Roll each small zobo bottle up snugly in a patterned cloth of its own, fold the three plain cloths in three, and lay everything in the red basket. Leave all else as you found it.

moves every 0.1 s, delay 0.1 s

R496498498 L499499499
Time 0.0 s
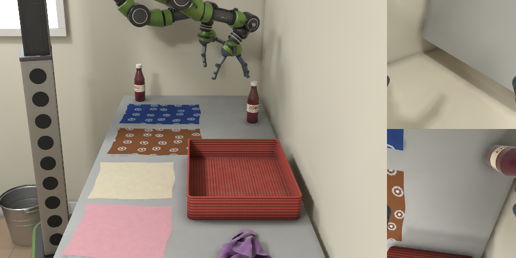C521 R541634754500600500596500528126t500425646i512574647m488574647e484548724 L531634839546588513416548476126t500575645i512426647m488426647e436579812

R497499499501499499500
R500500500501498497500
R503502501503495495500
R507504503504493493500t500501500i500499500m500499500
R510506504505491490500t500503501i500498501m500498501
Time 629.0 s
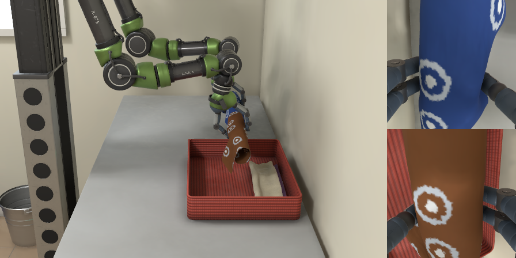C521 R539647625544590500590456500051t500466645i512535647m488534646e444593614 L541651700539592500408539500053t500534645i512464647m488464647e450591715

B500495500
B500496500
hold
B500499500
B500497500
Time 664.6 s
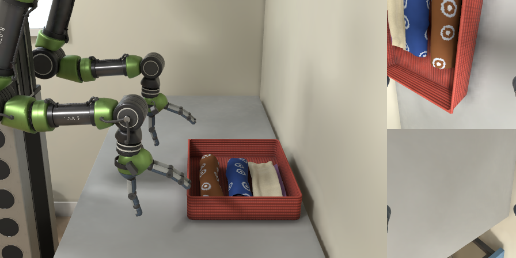C521 R482648517556583500583444500126t500425646i512574647m488574647e380588523 L486648628556583500417556500126t500575645i512426647m488426647e383590633

hold
hold
hold
hold
hold
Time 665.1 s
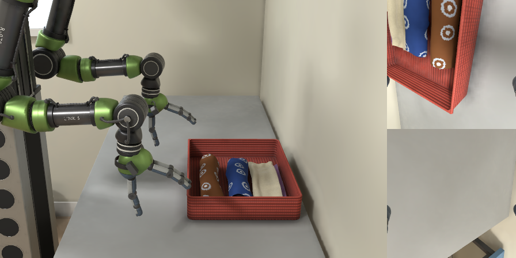C521 R482648517556583500583444500126t500425646i512574647m488574647e380588523 L486648628556583500417556500126t500575645i512426647m488426647e383590633

hold
hold
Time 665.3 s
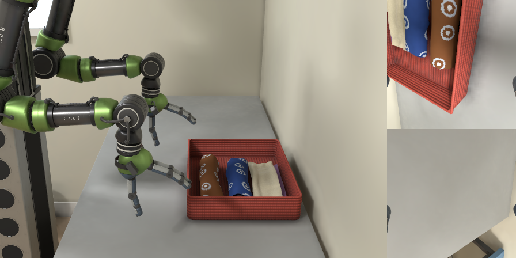C521 R482648517556583500583444500126t500425646i512574647m488574647e380588523 L486648628556583500417556500126t500575645i512426647m488426647e383590633

hold
hold
hold
hold
hold
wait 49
done
